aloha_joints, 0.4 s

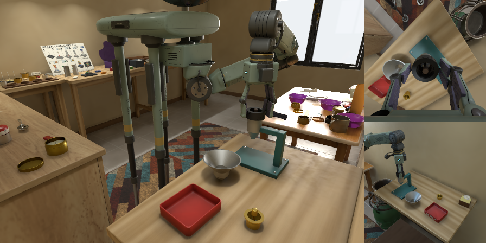R joints -40 108 60 118 59 106 135, 553 -147 173, 0 0 -100, 66 75 0, 65. Torso joints 517. Camera 814 -797 417, -60 70 -38, 76 65 -2
[-0.697, 1.887, 1.055, 2.052, 1.031, 1.843, 2.348, 0.54, 0.517]

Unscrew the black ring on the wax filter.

[-0.679, 1.861, 1.043, 2.053, 1.046, 1.872, 2.713, 0.37, 0.518]
